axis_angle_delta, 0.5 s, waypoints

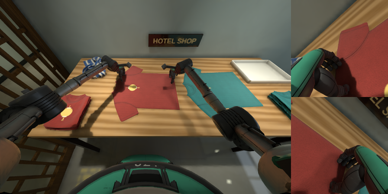R 663 -195 816, 0 0 -100, 100 -5 0, 50, tips 15 14 124, 21 79 125, 4 79 125, -12 80 122, -28 82 109. L 683 176 819, 0 0 -100, -100 5 0, 50, tips 15 -14 124, 21 -79 125, 4 -79 125, -12 -80 122, -28 -82 109. Base. Head 0 48. Camera 117 0 1322, 60 0 -80, 0 -100 0

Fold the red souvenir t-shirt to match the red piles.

right position: 0.0 0.0 -0.4; rotation: 0.33 0.94 0.10 0.1; gripper: 5.0; thumb: -0.1 0.0 0.0; index: 0.0 0.0 0.0; middle: 0.0 0.1 0.0; ring: 0.0 0.0 0.0; little: 0.0 0.0 0.0
left position: 0.0 -0.1 -0.7; gripper: 5.0; thumb: 0.0 0.0 0.0; index: 0.0 0.0 0.0; ring: 0.0 -0.1 0.0; little: 0.0 0.0 0.0
base: 0.0 0.0 0.0
